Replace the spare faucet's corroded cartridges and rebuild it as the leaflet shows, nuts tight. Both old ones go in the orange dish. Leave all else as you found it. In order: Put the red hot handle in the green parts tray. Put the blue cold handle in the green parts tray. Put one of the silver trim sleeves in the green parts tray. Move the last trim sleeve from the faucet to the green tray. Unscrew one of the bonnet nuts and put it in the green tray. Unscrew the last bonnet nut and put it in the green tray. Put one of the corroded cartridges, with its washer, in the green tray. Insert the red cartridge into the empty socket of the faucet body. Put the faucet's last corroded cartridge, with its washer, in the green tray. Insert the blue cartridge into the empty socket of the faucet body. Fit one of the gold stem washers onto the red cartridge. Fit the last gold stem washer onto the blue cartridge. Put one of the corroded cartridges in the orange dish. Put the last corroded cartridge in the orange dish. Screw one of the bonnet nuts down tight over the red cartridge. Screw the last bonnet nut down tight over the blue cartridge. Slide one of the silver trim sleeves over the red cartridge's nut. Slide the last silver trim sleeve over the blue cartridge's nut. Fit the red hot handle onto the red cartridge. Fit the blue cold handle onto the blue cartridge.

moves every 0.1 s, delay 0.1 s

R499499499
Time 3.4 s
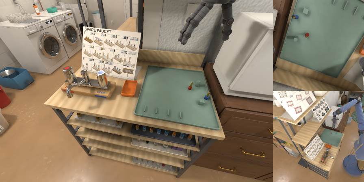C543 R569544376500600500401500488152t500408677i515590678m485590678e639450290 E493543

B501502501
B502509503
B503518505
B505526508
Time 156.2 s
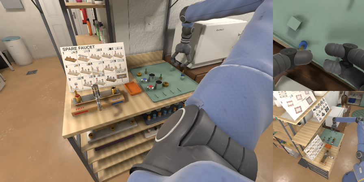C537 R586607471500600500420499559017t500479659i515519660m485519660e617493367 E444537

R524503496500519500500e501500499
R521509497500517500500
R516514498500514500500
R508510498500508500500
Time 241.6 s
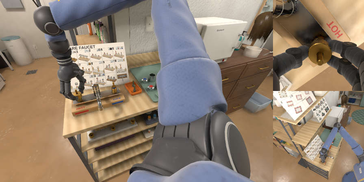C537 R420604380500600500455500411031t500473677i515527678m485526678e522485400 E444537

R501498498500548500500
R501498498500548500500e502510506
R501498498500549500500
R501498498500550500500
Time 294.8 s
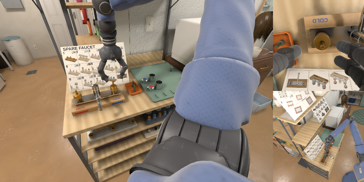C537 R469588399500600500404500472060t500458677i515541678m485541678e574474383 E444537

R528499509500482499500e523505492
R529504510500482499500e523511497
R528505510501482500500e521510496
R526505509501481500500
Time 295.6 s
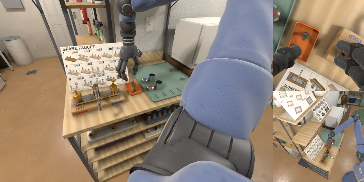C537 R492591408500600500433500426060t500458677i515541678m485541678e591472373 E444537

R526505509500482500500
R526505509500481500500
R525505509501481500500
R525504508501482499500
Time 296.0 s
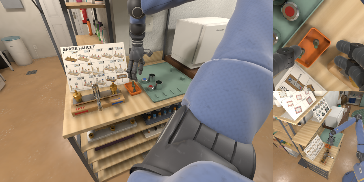C537 R503594413499600499456499410060t500458677i515541678m485541678e598473368 E444537

R526504508501482499500
R526505508501482500500
R527506509501482500500e515509494
R527505510501482499500e514509495
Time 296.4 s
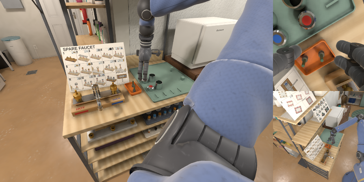C537 R513596417499600500479500402060t500458677i515541678m485541678e604473364 E444537

R527505510500482499500
R529506510500481500500
R531506510501481500500
R533508511501482500500
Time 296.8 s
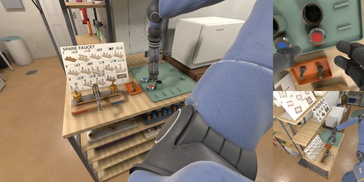C537 R526599422499600499511499401060t500458677i515541678m485541678e609475360 E444537

R533511511501483499500
R526517509500485499500
R518519506500489500500
R509512503501494500500
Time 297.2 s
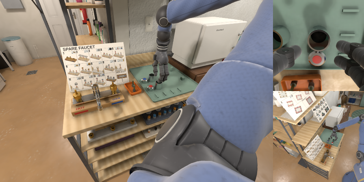C537 R538606427499600499534499406060t500458677i515541678m485541678e612475357 E444537

R503503500
hold
hold
R500508498
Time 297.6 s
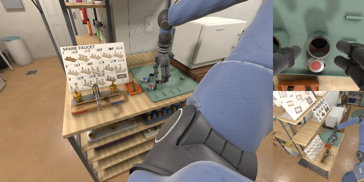C537 R540608428499600500537500407060t500458677i515541678m485541678e613476357 E444537

R499519497
R499523498
R500519499
R500510498
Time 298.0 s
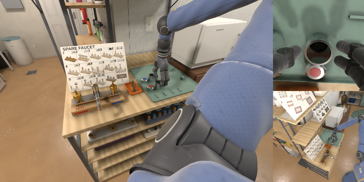C537 R539616427500600500537500407060t500458677i515541678m485541678e613479360 E444537

hold
hold
R500498499
hold
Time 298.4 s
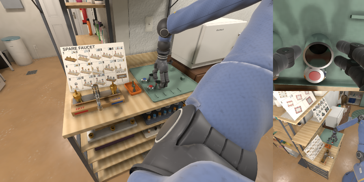C537 R539618427500600500537500407060t500458677i515541678m485541678e613480362 E444537

hold
hold
R501498499
hold
hold
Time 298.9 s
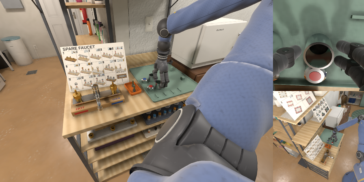C537 R540618427500600500537500407060t500458677i515541678m485541678e613481362 E444537

R500499499
hold
Rt500505500i500495500m500495500
R500498499
Rt500505500i500495500
Rt500506500i500495500m500495500
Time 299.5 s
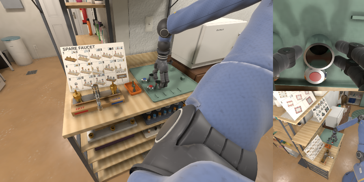C537 R540618427500600500537500407054t500461677i515538678m485538678e613481362 E444537

Rt500506500i500495500m500495500
Rt500506500i500495500m500495500
Rt500501500i500499500m500499500
Rt500506498i500496499m500497499
Rt500510497i500493498m500493498
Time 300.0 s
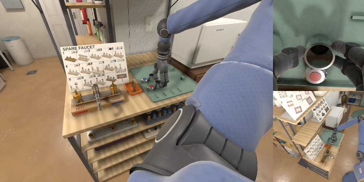C537 R540618427500600500537500407045t500466677i515534679m485534678e613481362 E444537

Rt500513496i500490497m500491498
R500491499
R500479499t500512497m500490498
R497469497
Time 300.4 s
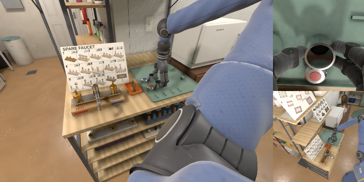C537 R539617427500600500537500407043t500467676i515533678m485533678e613480361 E444537

R492465495
R481467491
R467472486
R456478481
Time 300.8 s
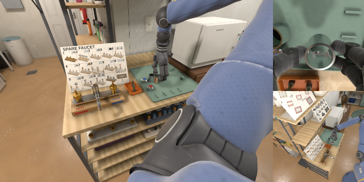C537 R535604426500600500537500407043t500467676i515533678m485533678e612474357 E444537

R452482480
R451483480499499500500e477495517
R452484479e475493516
R451483479
